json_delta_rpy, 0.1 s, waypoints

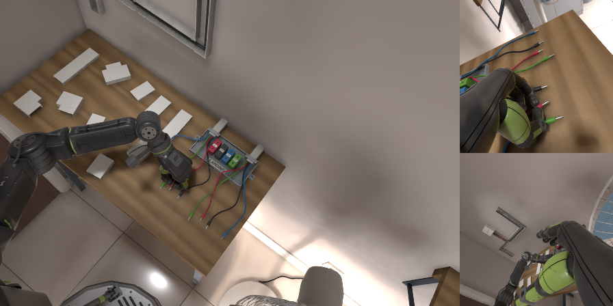R 307 -168 384, -11 99 -1, 99 11 -1, 96, tips 15 -12 123, 21 106 124, 4 106 125, -13 107 122, -28 104 102. L 492 235 3, -19 -8 -98, -44 90 2, 0, tips 19 -37 106, 19 -54 108, 6 -44 65, -9 -41 58, -21 -41 52. Base. Camera 321 -88 1043, 33 27 -90, 80 -59 11

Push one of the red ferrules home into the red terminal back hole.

{"right": {"position": {"x": -0.7, "y": -0.3, "z": 0.1}, "rotation": {"roll": 0.0, "pitch": -0.1, "yaw": 0.0}}, "left": {"position": {"x": 15.4, "y": 3.1, "z": 21.8}, "rotation": {"roll": 3.2, "pitch": -7.6, "yaw": -0.2}, "thumb": {"thumb_x": 2.0, "thumb_y": -20.2, "thumb_z": -14.0}, "index": {"index_x": 5.0, "index_y": 19.8, "index_z": -15.0}, "middle": {"middle_x": 0.0, "middle_y": -1.6, "middle_z": -3.6}, "ring": {"ring_x": -1.0, "ring_y": -0.9, "ring_z": -1.7}, "little": {"little_x": 0.0, "little_y": -1.0, "little_z": -2.0}}, "base": {"forward": -0.2, "left": 0.1, "turn_left": 0.0}}
